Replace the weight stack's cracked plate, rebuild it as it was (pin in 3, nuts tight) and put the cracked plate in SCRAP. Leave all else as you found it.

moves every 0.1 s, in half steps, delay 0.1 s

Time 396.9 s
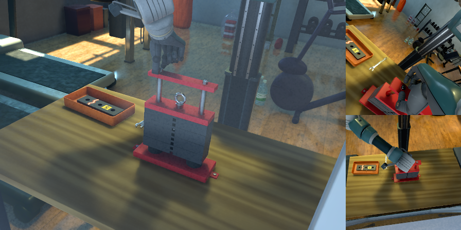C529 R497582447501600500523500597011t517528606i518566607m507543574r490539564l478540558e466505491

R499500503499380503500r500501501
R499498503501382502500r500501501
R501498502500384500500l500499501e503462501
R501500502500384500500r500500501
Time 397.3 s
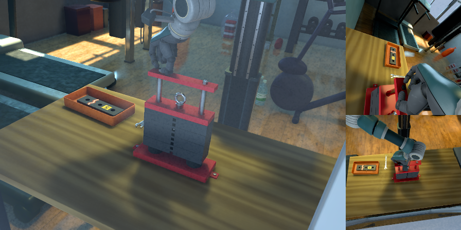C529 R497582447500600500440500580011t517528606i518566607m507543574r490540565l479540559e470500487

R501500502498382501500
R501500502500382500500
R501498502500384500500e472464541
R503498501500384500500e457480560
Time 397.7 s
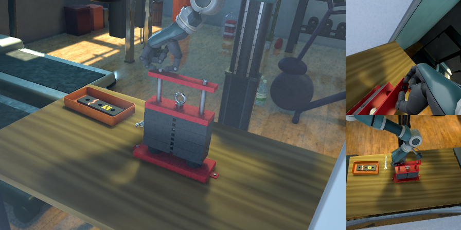C529 R497582447500600501400500505011t517528606i518566607m507543574r490540566l479539560e467492491

R503498501500384500500e436508590
R503500501500382500500e428526611
R500498500497382499500e438524619
R501498497497384499500
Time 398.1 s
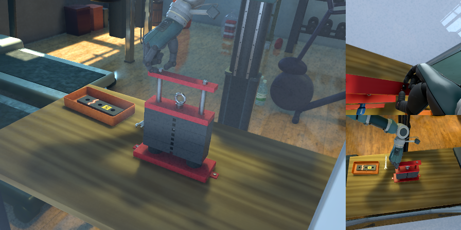C529 R497582447499600502439501420011t517528606i518566607m507543574r490540566l479539560e453493514

R502500499499384498500
R502498496497414499500
R500496496497460499500
R501498497499490498500
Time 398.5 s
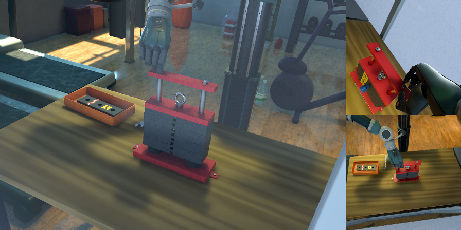C529 R496582447498600501502501400011t517528606i518566607m507543574r490540566l479539560e450489525

hold
hold
R501500502500502500500t500505500i500495500
R504500502500504500500
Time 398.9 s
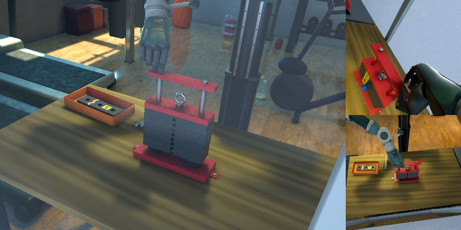C529 R496581447499600500507500400011t517528606i518566607m507543574r490540566l479539560e449489525

R503500501500506500500i500495500m499500501e498516504
R503500501500508500500i500495500e495522508
R501500502500510500500t500501500i500495500e495522508
R503500501500510500500t500501500i500495500e494518509
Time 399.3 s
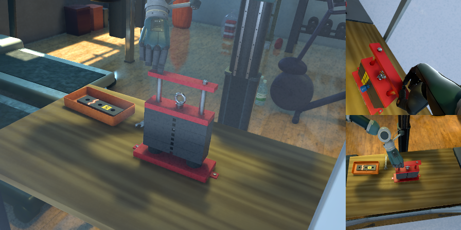C529 R496582447499600500503500400003t517533606i518560608m506543574r490540566l479539560e449491526

R504500502500510500500t500503500i500501500e498518504
R504500502500512500500t500499500i500499499e498520504
R504500502500520500500t501502498i501496497m500501499r500500499l500500499e497524502
R503500501499528503500t501505497i501492496m500500497r500500497l501500497e498534497
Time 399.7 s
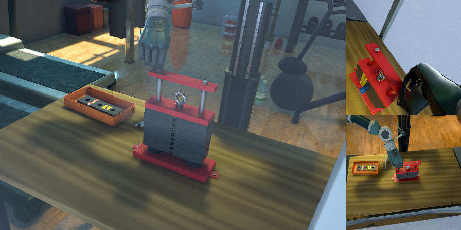C529 R496582447500600500495500400002t517534607i518560608m506543574r490540566l479539560e448495527

R504500502501544502500t501507497i502491496
R504500502500562500500m500500497r500500497l501501497
R504500502500586500500m500500497r500500497l501500497
R505502504500606500500m500500497r500500497l500500498e531524410
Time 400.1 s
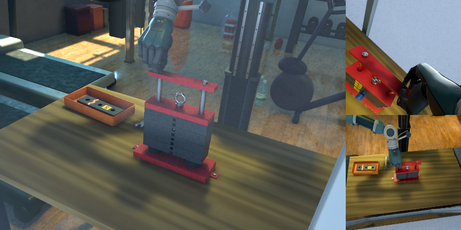C529 R496582447499600501464500407001t518534606i519558608m506543571r490540563l479539557e449501523

R506502501501616502500m500500497r500500497l500500498e546520396
R506502501501620502500
R506502501501620502500m501500497r500501497l500501498e553514412
R506502501503620501500
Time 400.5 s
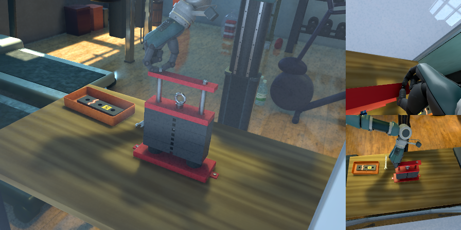C529 R496582447500600500407500463001t517534606i519558608m506543568r490540560l479539554e457506503

R507502500503620501500m500500497l500501498
R507500500500622500500r499501499
R507500500500622500500
R506500499500620500500m500501499r500501499l500501499e528434461
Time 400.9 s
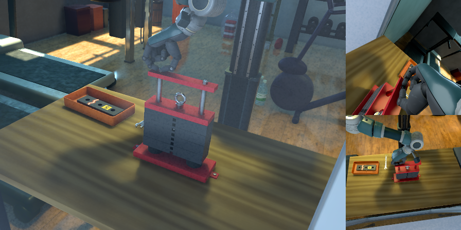C529 R497582447500600500412500548001t517534606i519558608m506543564r490541557l478541552e466512492

R506500499500620500500
R502496496499622503500
R503498501499620498500t501506498i501490495m500501499r499501499e485492514
R502498499499620498500
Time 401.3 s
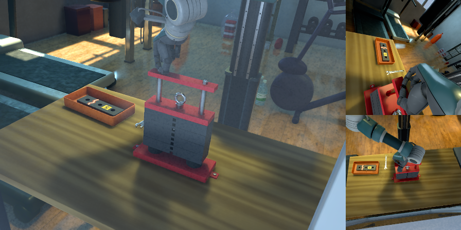C529 R498582447500600500492500600001t518535605i519558609m506544563r490542556l478542551e467505489

R502498499500620500500
R502498499500620500500
R502500499500620500500
R501500502498620501500
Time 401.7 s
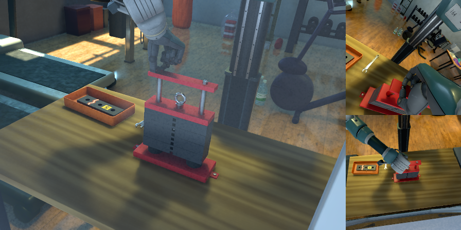C529 R497582447499600500564500577002t517535606i519557609m506545563r490542556l478542551e461506497

R501500502498620501500
R501500502500620500500
R501500502499614498500
R501500502497604499500
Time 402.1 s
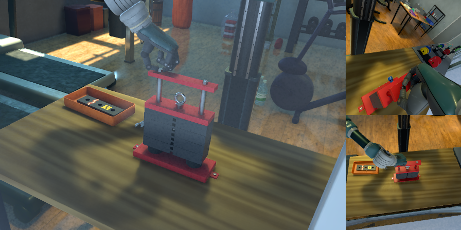C529 R497582446499600501600501499002t517535606i518557609m506545563r490542556l478542551e451506516

R502498503498588501500
R504498502498552501500
hold
hold
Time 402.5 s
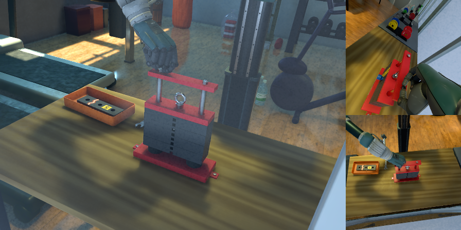C529 R497582446499600501581501441002t517535606i518557609m506545563r490542556l478542551e447502528

Rt503507498i502491494r500501500
R504498502498496501500t501503499i501496497
R502498503500490500500t499500500i499500500r500499500
R502498503500474500500t499499500i499501500r500499500
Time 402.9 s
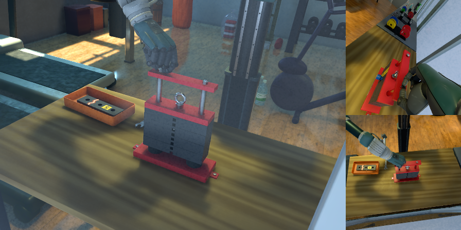C529 R496582446499600500581501441002t517535606i519557609m506545563r490543556l478542551e447502528

R504498502500456500500t500498500i500501499
R503500501500426500500t500497501i500501499
R503500501500398500500t500496500i500503499
R504500500500384500500t500494500i499508499m500499505r500498502l500499501
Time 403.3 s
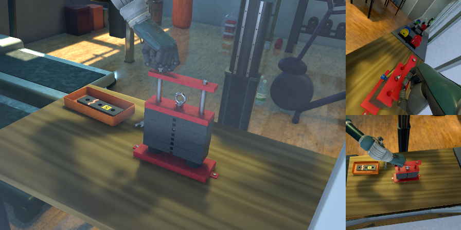C529 R497582447499600500596501471005t517533606i518560609m506545563r490542556l478542551e449505523

R506500501500382500500t501497500i500507498m500499506r500499506l501498505e543506402
R507500503500382500500i500503499m500500506r500500505l500499504
R506496501498382501500m500500506r500500504l500499503
R504498502499382503500i500498500m500499505r500500502l501498503
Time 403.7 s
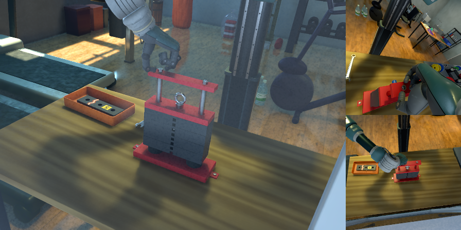C529 R497582447500600500585500553013t517528606i518568608m506544568r490541561l478540555e457508504

R502500503499382503500m500499504r500500502l501499503
R502500503501382502500r500500502e545480444
R500498504499380503500r500500502l500500502
R501498502499382503500r500500502e529466470
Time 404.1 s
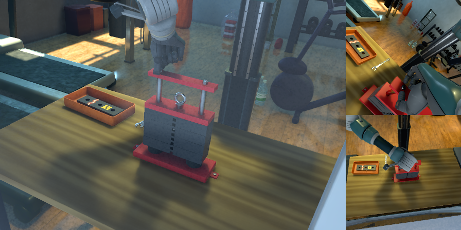C529 R497582447501600500515500599011t518528606i518566608m506543574r490541564l479539558e466506490

R501498502499382503500r500500502l500500501e524454478
R501500502499382503500
R502500503501382502500e504462500
R501500502500384500500
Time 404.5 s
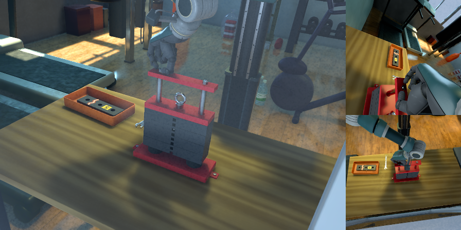C529 R497582447500600500433500574011t518529606i518566608m506543574r490540566l478539559e471497486

R501498502500384500500e478474528
R499498503500384500500
R501498502500382500500
R503500501500382500500e444498576
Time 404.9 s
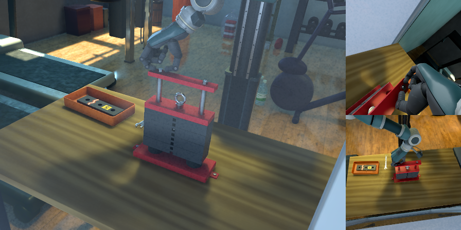C529 R497582447500600501400500497011t518529606i518566608m506543574r490540566l478539559e467491492

R503500501500384500500e433518596
R500498500497384499500e435520611
R499498498497382499500
R502500499500382500500
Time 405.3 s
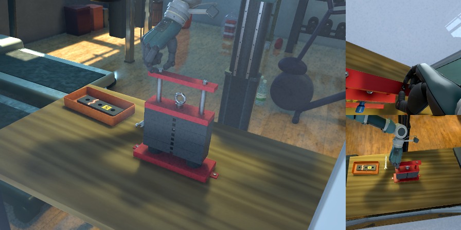C529 R496582447500600501437501422011t518529606i518566608m506543574r490540566l478539559e455492510

R503498498500392500500
R502496496497432499500
R500496496496474498500
hold
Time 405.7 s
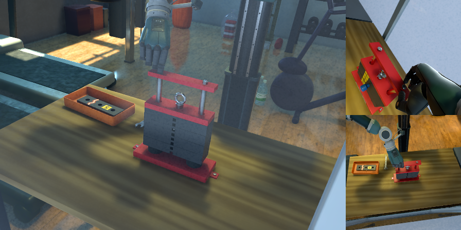C529 R496582447498600501505501400011t518529606i518566608m506543574r490540566l478539559e450487524

hold
hold
R503500501500502500500
Rt500505500i500495500
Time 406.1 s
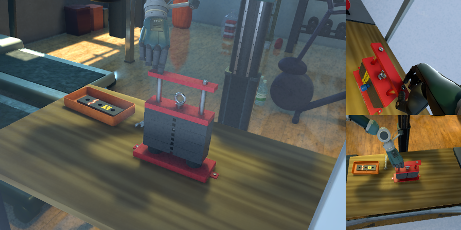C529 R496582447499600500507500400011t518529606i518566608m506543574r490540566l478539559e450487525

R504502500500504500500
R504500500500506500500i501495500e496512505
R504500502500508500500i501495500e495518508
R502500503500508500500t500499500i501495500e495518508
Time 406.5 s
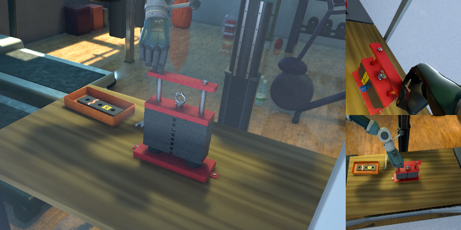C529 R496582447499600500504500400004t518533607i518561608m506543574r490540566l478539559e449489525

R503500501501510502500t500496500i500497500e494518506
R503500501501510502500t500500499i500498498r500500499
R504500502500512500500t501504498i501496497m500500497r500500497l501501498e494520509
R502498503500518500500t501508497i501494496l501501497
